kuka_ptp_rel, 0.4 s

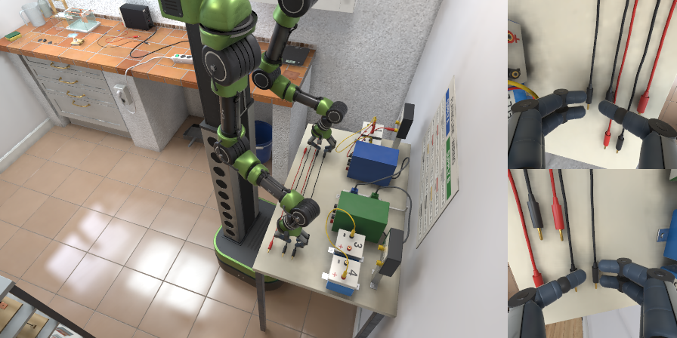R joints 15 -13 97 -12 -111 -28, 330 -293 36, 17 6 -98, 96 19 18, 15, tips 0 -16 129, 12 16 131, -12 16 131. L joints 0 -26 108 6 -111 10, 251 208 47, 17 0 -99, -97 -16 -17, 15, tips 0 16 129, 12 -16 131, -12 -16 131. Torso joints 836. Base. Camera 531 -876 1180, -34 56 -76, 87 48 -4

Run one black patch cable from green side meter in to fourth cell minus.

R: PTP_REL {A1 0.12, A2 2.06, A3 -3.56, A4 -0.46, A5 -0.33, A6 1.10}
R: GRIP(15.6)
L: PTP_REL {A1 0.32, A2 1.66, A3 -3.05, A4 -0.67, A5 0.05, A6 -0.97}
L: GRIP(15.3)
